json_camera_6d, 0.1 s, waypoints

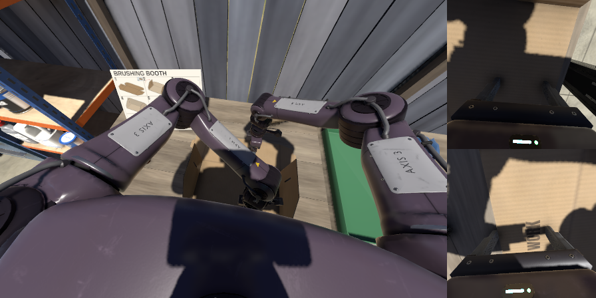R 150 -9 771, -1 54 84, -17 83 -53, 101. L 99 241 629, 0 50 87, -17 86 -49, 90. Base. Camera 681, 0 -50 -87
{"right": {"position": [0.150, -0.009, 0.771], "rotation": [0.985, 0.150, -0.084, -0.171, 0.831, -0.530], "gripper": 0.101}, "left": {"position": [0.099, 0.241, 0.629], "rotation": [0.985, 0.150, -0.086, -0.173, 0.855, -0.488], "gripper": 0.090}, "base": [0.000, 0.000, 0.000]}

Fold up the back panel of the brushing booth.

{"right": {"position": [0.150, -0.007, 0.766], "rotation": [0.986, 0.143, -0.085, -0.166, 0.826, -0.539], "gripper": 0.100}, "left": {"position": [0.099, 0.246, 0.638], "rotation": [0.985, 0.149, -0.090, -0.174, 0.853, -0.492], "gripper": 0.090}, "base": [0.000, 0.000, 0.000]}
